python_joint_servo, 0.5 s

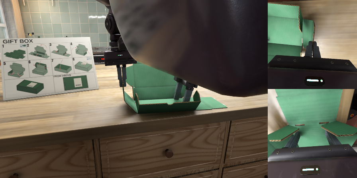R joints 90 52 -114 106 -56 -1 64, 449 -191 16, 5 20 -98, -98 22 0, 79. L joints 97 16 -106 86 -74 9 148, 495 31 99, -1 -5 -100, 21 98 -5, 2. Torso joints 813. Base. Camera -106 181 268, 91 -29 -30, -31 -95 -2
right.servo_j([1.579, 0.913, -1.991, 1.848, -0.984, -0.020, 1.125])
right.gripper.move(0.079)
left.servo_j([1.698, 0.283, -1.849, 1.505, -1.295, 0.158, 2.583])
left.gripper.move(0.002)
torso.move(0.813)
base.move(0.000, 0.000, 0.000)

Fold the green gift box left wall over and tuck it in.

right.servo_j([1.553, 0.903, -2.002, 1.832, -0.953, -0.032, 1.111])
right.gripper.move(0.080)
left.servo_j([1.821, 0.048, -1.978, 1.424, -1.313, 0.256, 2.707])
left.gripper.move(0.018)
